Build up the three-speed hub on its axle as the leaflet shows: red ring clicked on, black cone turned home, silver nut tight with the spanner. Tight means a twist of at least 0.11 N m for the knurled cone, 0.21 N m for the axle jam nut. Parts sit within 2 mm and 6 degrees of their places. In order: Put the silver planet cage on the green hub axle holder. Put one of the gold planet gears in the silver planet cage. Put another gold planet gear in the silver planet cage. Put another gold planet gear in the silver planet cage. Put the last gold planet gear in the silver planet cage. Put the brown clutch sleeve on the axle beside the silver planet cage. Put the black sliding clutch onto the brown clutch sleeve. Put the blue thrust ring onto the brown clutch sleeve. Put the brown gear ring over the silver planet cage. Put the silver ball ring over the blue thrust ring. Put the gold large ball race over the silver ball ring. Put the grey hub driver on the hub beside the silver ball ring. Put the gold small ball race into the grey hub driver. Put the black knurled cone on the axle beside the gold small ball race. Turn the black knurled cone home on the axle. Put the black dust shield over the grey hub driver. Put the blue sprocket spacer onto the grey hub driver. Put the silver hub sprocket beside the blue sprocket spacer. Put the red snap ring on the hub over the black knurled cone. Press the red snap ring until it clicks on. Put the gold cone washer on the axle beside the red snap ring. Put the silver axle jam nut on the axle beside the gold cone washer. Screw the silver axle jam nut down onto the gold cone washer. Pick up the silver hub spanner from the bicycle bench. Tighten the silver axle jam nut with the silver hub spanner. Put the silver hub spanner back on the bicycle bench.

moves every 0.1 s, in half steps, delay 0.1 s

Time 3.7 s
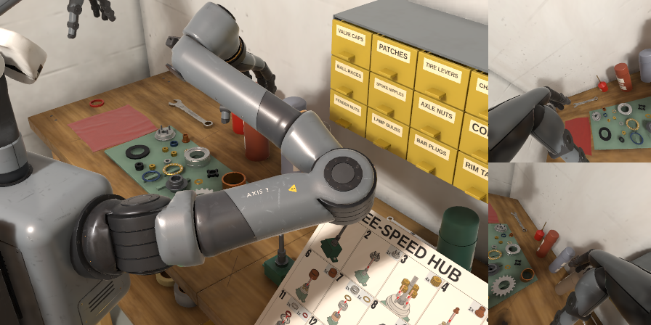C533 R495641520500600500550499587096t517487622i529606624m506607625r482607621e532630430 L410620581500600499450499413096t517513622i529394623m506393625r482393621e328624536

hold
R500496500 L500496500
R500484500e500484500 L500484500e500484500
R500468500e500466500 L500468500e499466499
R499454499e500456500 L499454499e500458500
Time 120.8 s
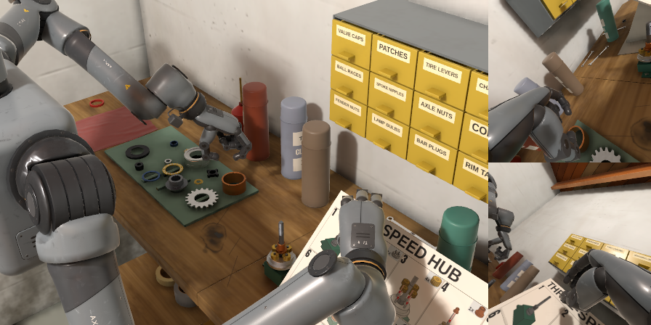C533 R541662450516556581509417555013t517532624i525561624m506561624r486561621e452684386 L481690547501600500401501484017t517477608i526431609m506456575r487460566e380612580

L461532588500482500500
L463532579501482501500
L469532565501484501500
L479536547500490500500
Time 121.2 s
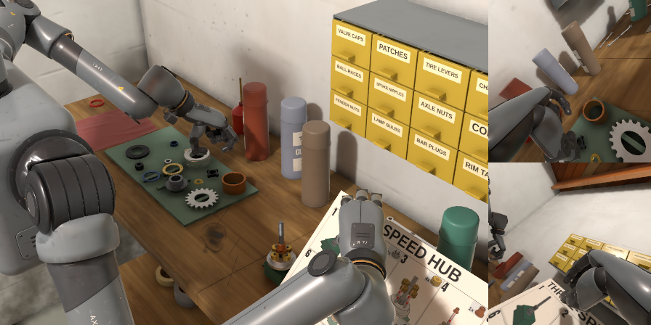C533 R541661450516556581509417556013t517532624i525561624m506561624r486561621e452684386 L473697565500600501404501470017t517477608i526431609m506456575r487460566e370613579

L487538530500494500500e497510500
L494534514
L497528506
L499518501
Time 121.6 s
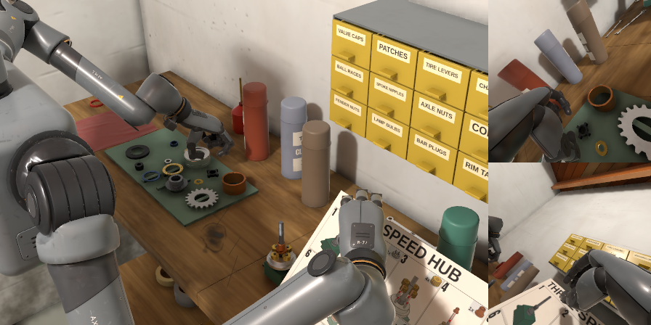C533 R541662450516556581509417556013t517532624i525561624m506561624r486561621e452684386 L471705571500600500406500467017t517477608i526431609m506456575r487460566e368616579

hold
hold
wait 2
L503518497
L506536497
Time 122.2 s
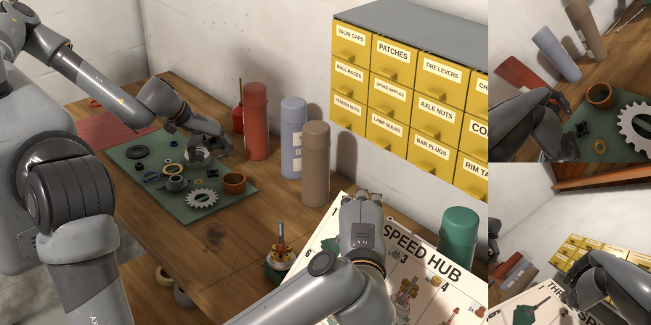C533 R541661450516556581509417556013t517532624i525561624m506561624r486561621e452684386 L471707571500600500406501467017t517477608i526431609m506456575r487460566e368617579

L503544500
L500540500
L500528500
L500518500
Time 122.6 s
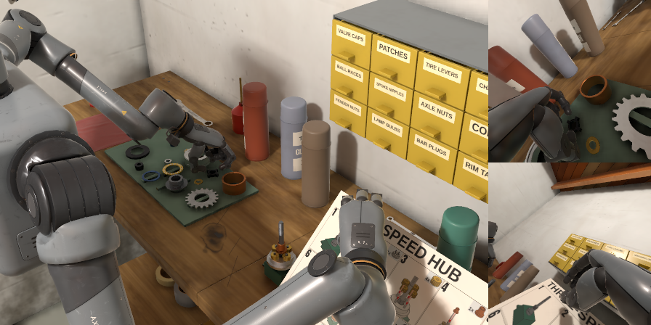C533 R541662450516556581509417556013t517532624i525561624m506561624r486561621e452684386 L471715571500600500406500467017t517477608i526431609m506456575r487460566e370623579

L500508500
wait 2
Lt501501500i500499500
L499500499
hold
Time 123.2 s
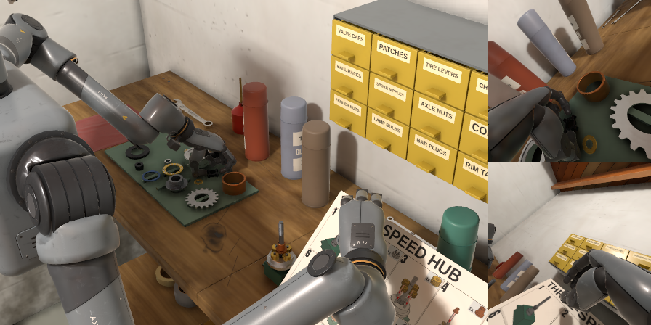C533 R541661450516556581509417556013t517532624i525561624m506561624r486561621e452684386 L472717571501600500406501467017t517477607i526431609m506456575r487460566e371625579

L497500500
hold
hold
L500502500t500497500i500503500
Lt500495500i500505500
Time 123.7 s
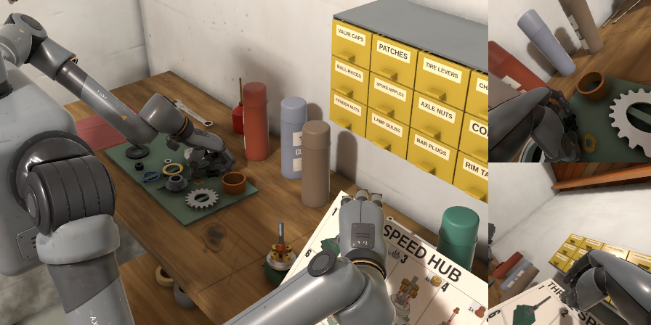C533 R541661450516556581509417556013t517532624i525561624m506561624r486561621e452684386 L471717570501600500406501467018t518478607i526430609m506456575r487460566e371625579

hold
Li500505500
Li500505500
Lt500498500i500505500
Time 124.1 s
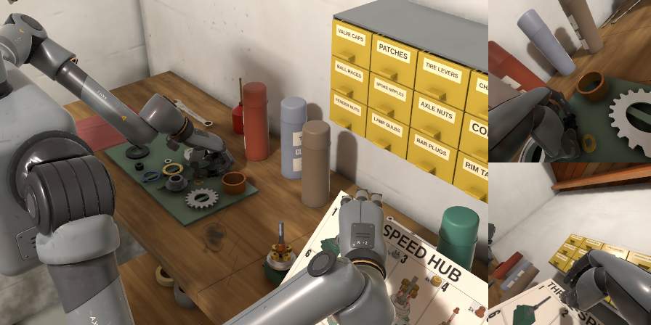C533 R541661450516556581509417555013t517532624i525561624m506561624r486561621e452684386 L471717570500600500406501467011t518473607i526435609m506456575r487460566e371625579

Lt500498500i500505500
Lt500501500i500501500
Lt500499499i500502498m500500497r500500498
Lt500498499r500500497
Lt500496499i500503499m500500497
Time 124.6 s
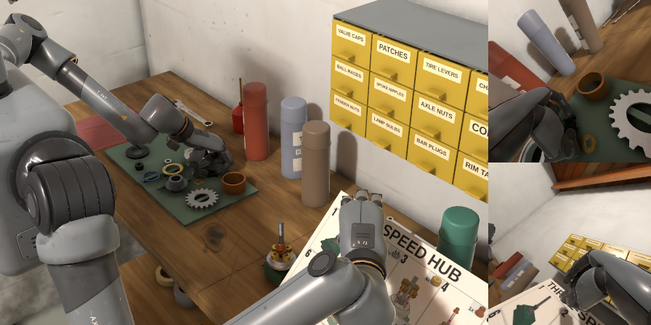C533 R541662450516556581509417555013t517532624i525561624m506561624r486561621e452684386 L471717570500600500406501467010t518473607i525438609m506456574r487460565e371625579

Lt500497500m500500497r500500497
Lm500500497r500500497
Lm500500497
hold
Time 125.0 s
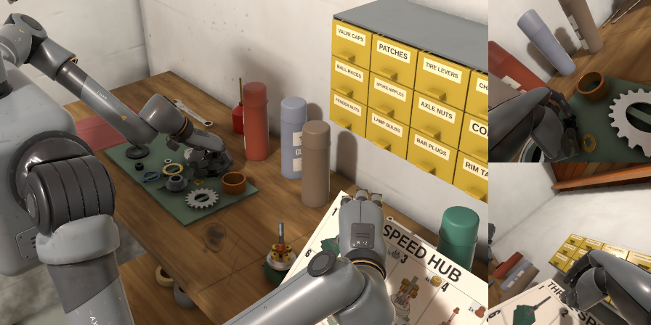C533 R541661450516556581509417555013t517532624i525561624m506561624r486561621e452684386 L471717570500600500406501467009t517472607i525438609m506456570r487460561e371625579

L500500500m500500498r500499499
L500492500
L500484500
L500472500
L500462500
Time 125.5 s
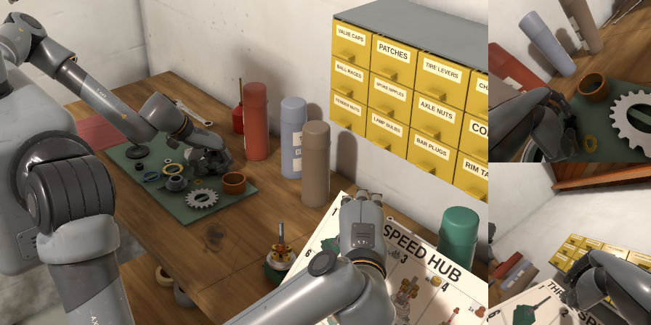C533 R541662450516556581509417556013t517532624i525561624m506561624r486561621e452684386 L471716570500600500406500467009t517472608i525438609m506456568r487459560e370624579

L501450496e497464503
L506442489
L514442469500502500500
L522450449500506500500
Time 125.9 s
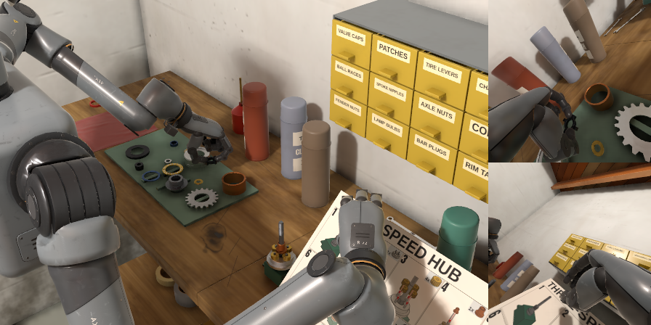C533 R541662450516556581509417556013t517532624i525561624m506561624r486561621e452685386 L472705569501600500406501467009t517472608i525438609m506456568r487459560e369617579

L532460428500508500500
L541466414499508501500
L544468408499508501500e559500503
L544470405500508500500e566500501
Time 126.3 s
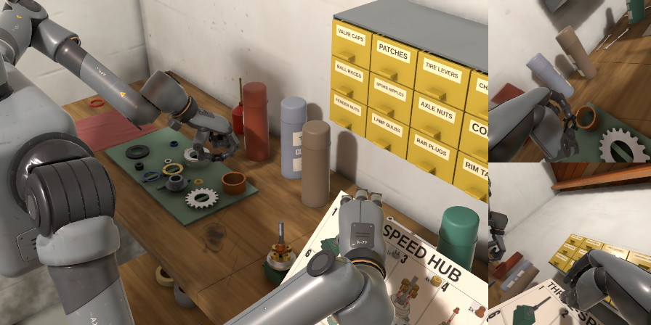C533 R541661450516556581509417556013t517532624i525561624m506561624r486561621e452685386 L478696555501600500404501471009t517472608i525438609m506456568r487459560e375616580

L542470407500508500500e569502496
L541470408500508500500e572504493
L542468404500508500500e576504486
L542468404500508500500e581502481
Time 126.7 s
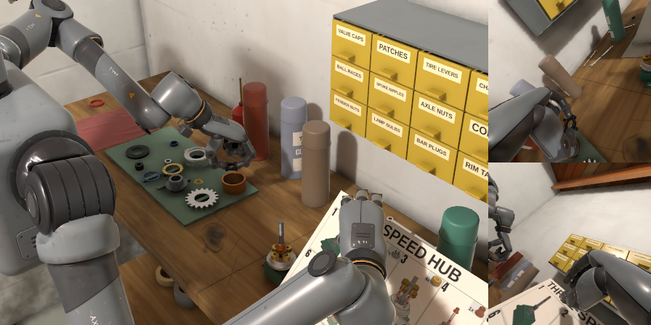C533 R541662450516556581509417556013t517532624i525561624m506561624r486561621e452684386 L487689534500600500403500477009t517472608i525438609m506456568r487459560e390616578

L542468407500508500500e581498476
L542468407500508500500e583496470
L542470407501508499500e582494463
L541472408501508499500e579494457
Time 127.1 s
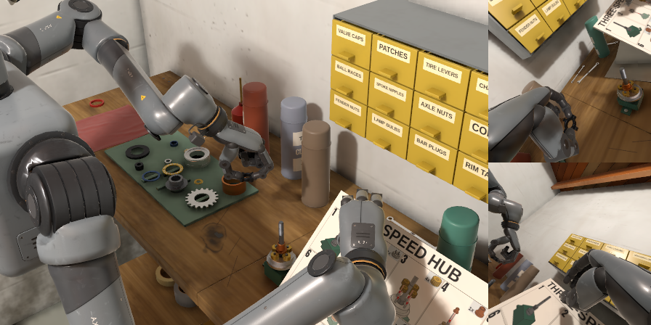C533 R541661450516556581509417556013t517532624i525561624m506561624r486561621e452684386 L496682513500600500401500483009t517472608i525438609m506456568r487459560e408616573

L541478411499508499500e572498456
L539484415499508499500e566500453
L535492419500506500500e562504449
L534496426500506500500e556504449
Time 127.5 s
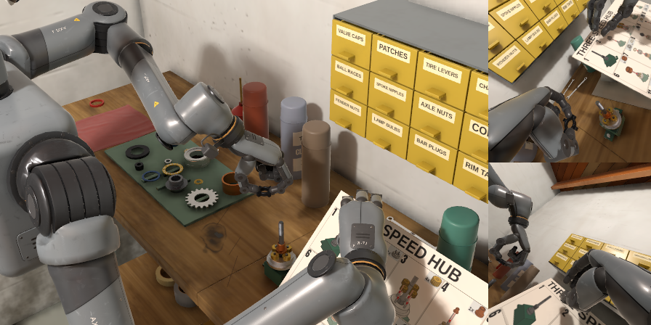C533 R541662450516556581509417556013t517532624i525561624m506561624r486561621e452685386 L504678493500600500401500489009t517472608i525438609m506456568r487459560e424615562

L524508445e537506460
L514516466499504499500
L506524486
L501528496
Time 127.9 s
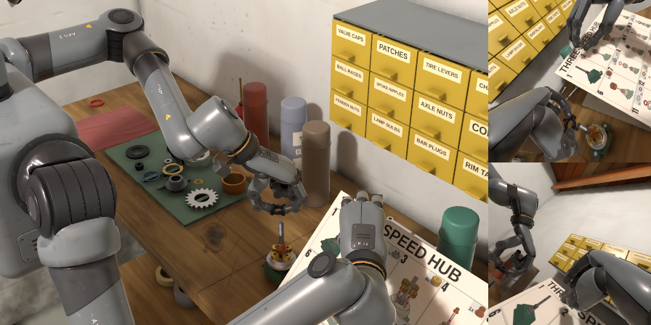C533 R541662450516556581509417555013t517532624i525561624m506561624r486561621e452685386 L510679480500600501400500492009t517472608i525438609m506456568r487459560e433616553

L500518500
L500506500
hold
hold
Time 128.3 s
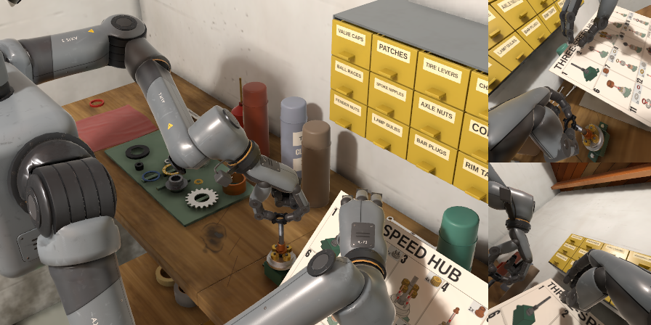C533 R541661450516556581509417556013t517532624i525561624m506561624r486561621e452685386 L510683480500600500400500493009t517472608i525438609m506456568r487459560e433619552

hold
L499508501500494500500
L500520500500488500500
L501530499
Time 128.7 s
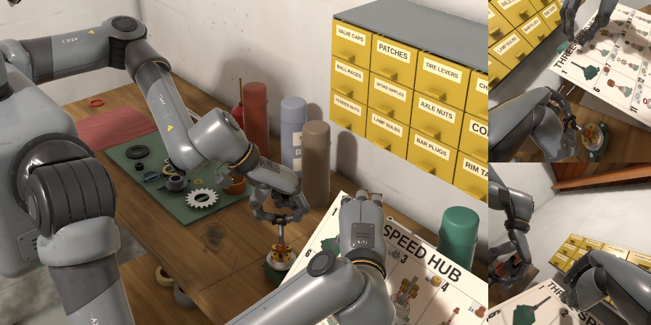C533 R541661450516556581509417556013t517532624i525561624m506561624r486561621e452685386 L510685480500600500401500490009t517472608i525438609m506456568r487459560e434619552

L503534500
L500536500
L497536500
L499528501
